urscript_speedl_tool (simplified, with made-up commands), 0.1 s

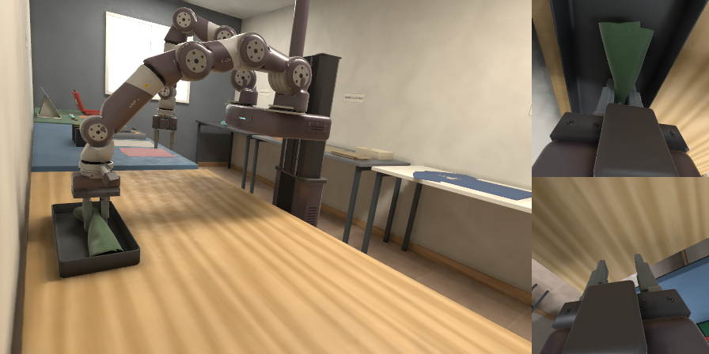R -404 212 1312, -1 100 0, -98 -1 -22, 50. L -371 320 709, 0 100 -2, 82 1 58, 23. Base. Camera 1145, 3 22 98, 99 -12 0

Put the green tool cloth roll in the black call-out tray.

right: speedl(in_tool([0.000, 0.000, 0.000, 0.00, 0.00, 0.00]), a=5)
right: rq_move(119)
left: speedl(in_tool([0.000, 0.001, 0.005, 0.00, 0.00, 0.00]), a=5)
left: rq_move(205)
set_base([0.000, 0.000, 0.00])
